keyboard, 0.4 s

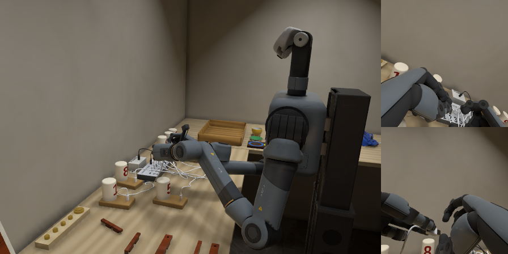R -76 414 1158, -88 46 -9, -42 -70 58, 12, tips 17 26 108, 26 67 109, 6 44 74, -13 40 66. L -99 406 1128, 4 36 93, 100 -9 0, 0, tips 17 -39 123, 24 -49 124, 6 -53 125, -14 -42 57. Base. Camera 607, 1 26 97, 100 -3 0

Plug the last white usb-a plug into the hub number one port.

R> d2 w1
